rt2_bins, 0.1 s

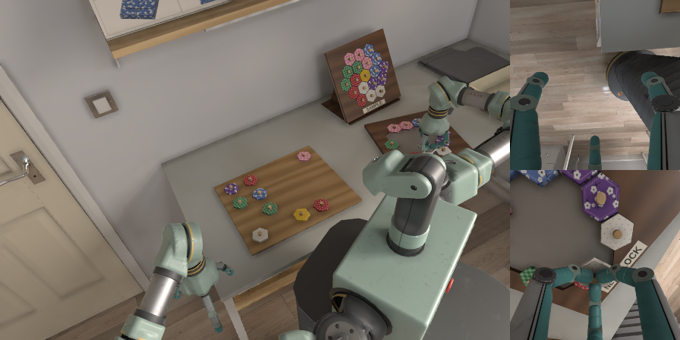R 150 -645 848, 0 1 -100, -74 67 0, 7, tips 0 -12 132, 10 5 132, -11 6 132. L 375 252 959, 0 0 -100, 0 -100 0, 142, tips 0 82 147, 71 -41 147, -71 -41 147. Base. Camera -57 435 1781, 51 -50 -70, -78 -61 -14

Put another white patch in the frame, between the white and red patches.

0 127 126 127 128 128 128 255 128 128 128 128 128 128 128 128 128 128 128 128 128 128 128 0 128 128 128 128 128 128 128 128 128 128 128 128
